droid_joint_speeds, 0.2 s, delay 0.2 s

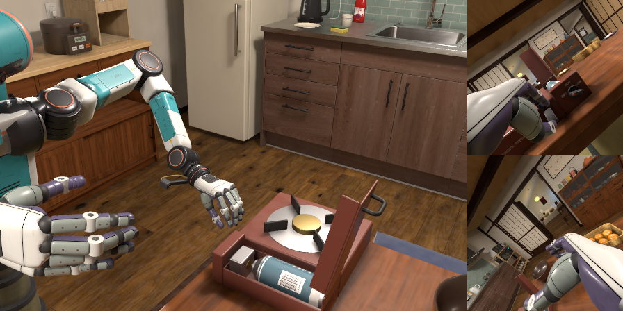R joints 63 15 2 111 57 -85 79, 604 -108 446, 18 97 -14, 98 -19 -5, 93, tips 15 -10 122, 21 103 119, 4 105 123, -13 105 119, -28 101 98. L joints 70 104 -102 127 -68 -22 147, 437 376 66, 54 -17 -82, -81 15 -56, 31, tips 15 -25 122, 21 -71 124, 4 -72 124, -13 -71 120, -28 -73 108. Torso joints 263. Camera 970 -370 721, -50 74 -45, 83 56 0

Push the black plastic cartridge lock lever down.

[0.00, 0.00, 0.00, 0.01, 0.00, 0.00, 0.00, 0.00, 0.000, 0.000, 0.000, 0.000, 0.000, 0.000, 0.000, 0.000, 0.000, 0.000, 0.000, 0.000, 0.000, 0.000, 0.000, 0.26, 0.46, 0.18, 0.22, -0.30, 0.37, 0.45, 0.51, 0.000, 0.000, 0.000, 0.000, 0.000, 0.000, 0.000, 0.005, -0.004, 0.000, 0.000, 0.000, 0.000, 0.000, 0.000, 0.000]
